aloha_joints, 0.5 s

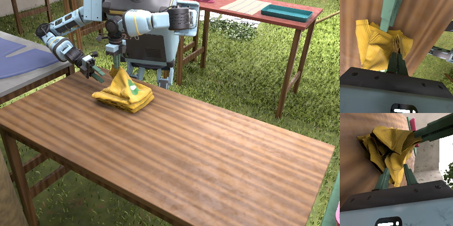R joints 43 66 -43 135 -98 19 -112, 393 -124 92, 38 87 -32, 24 24 94, 38. L joints 136 6 -100 109 -76 77 -4, 370 -47 155, 1 -1 -100, -97 24 -1, 4. Torso joints 377. Base. Camera 1840 501 881, -83 -15 -54, -20 98 3
[2.381, 0.101, -1.738, 1.894, -1.334, 1.347, -0.067, 0.03, 0.752, 1.159, -0.750, 2.355, -1.716, 0.338, -1.948, 0.35, 0.377, 0.000, 0.000, 0.000]

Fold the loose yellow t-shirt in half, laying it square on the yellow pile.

[2.386, 0.102, -1.733, 1.896, -1.328, 1.351, -0.065, 0.00, 0.746, 1.152, -0.751, 2.350, -1.704, 0.325, -1.945, 0.35, 0.377, 0.000, 0.000, 0.000]
